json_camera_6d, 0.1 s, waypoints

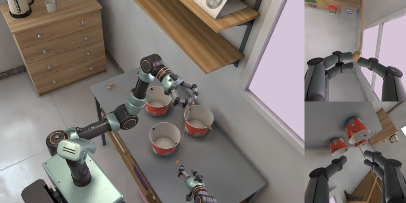R 171 329 1390, -19 -36 91, -90 -30 -30, 38, tips 0 -28 146, 12 27 147, -12 27 147. L 158 1 1124, 69 67 -28, 71 -53 47, 7, tips 0 13 130, 12 -12 131, -12 -8 130. Base. Camera 1576, 4 -63 -77
{"right": {"position": [0.171, 0.329, 1.390], "rotation": [-0.382, 0.884, 0.270, -0.905, -0.298, -0.305], "gripper": 0.038, "thumb": [0.000, -0.028, 0.146], "index": [0.012, 0.027, 0.147], "middle": [-0.012, 0.027, 0.147]}, "left": {"position": [0.158, 0.001, 1.124], "rotation": [-0.163, 0.523, 0.836, 0.706, -0.530, 0.469], "gripper": 0.007, "thumb": [0.000, 0.013, 0.130], "index": [0.012, -0.012, 0.131], "middle": [-0.012, -0.008, 0.130]}, "base": [0.000, 0.000, 0.000]}

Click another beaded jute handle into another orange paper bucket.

{"right": {"position": [0.170, 0.334, 1.411], "rotation": [-0.391, 0.880, 0.271, -0.901, -0.307, -0.306], "gripper": 0.037, "thumb": [0.000, -0.028, 0.146], "index": [0.012, 0.027, 0.147], "middle": [-0.012, 0.027, 0.147]}, "left": {"position": [0.158, 0.000, 1.123], "rotation": [-0.159, 0.527, 0.835, 0.705, -0.531, 0.469], "gripper": 0.003, "thumb": [0.000, 0.011, 0.128], "index": [0.012, -0.009, 0.129], "middle": [-0.012, -0.008, 0.129]}, "base": [0.000, 0.000, 0.000]}
